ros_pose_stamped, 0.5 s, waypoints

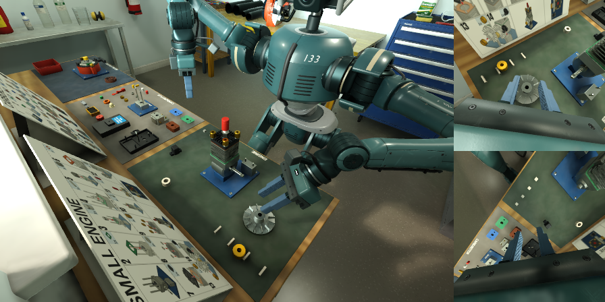R 379 -205 198, 0 1 -100, 60 80 0, 30. L 487 183 89, 49 -48 -73, -75 -66 -6, 39. Base. Camera 791 319 528, -56 -49 -67, -67 74 2
right_pose: {position: {x: 0.3792, y: -0.2046, z: 0.1980}, orientation: {x: -0.318, y: -0.948, z: -0.003, w: 0.003}}
right_gripper: {position: 0.0302}
left_pose: {position: {x: 0.4874, y: 0.1826, z: 0.0890}, orientation: {x: 0.844, y: -0.392, z: 0.344, w: 0.123}}
left_gripper: {position: 0.0385}
base: {forward: 0.0000, left: 0.0000, turn_left: 0.000}

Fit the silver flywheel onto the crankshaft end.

right_pose: {position: {x: 0.3717, y: -0.2318, z: 0.1859}, orientation: {x: -0.284, y: -0.959, z: 0.000, w: 0.001}}
left_pose: {position: {x: 0.4915, y: 0.1802, z: 0.0694}, orientation: {x: 0.852, y: -0.355, z: 0.356, w: 0.146}}
base: {forward: -0.0003, left: -0.0001, turn_left: 0.000}
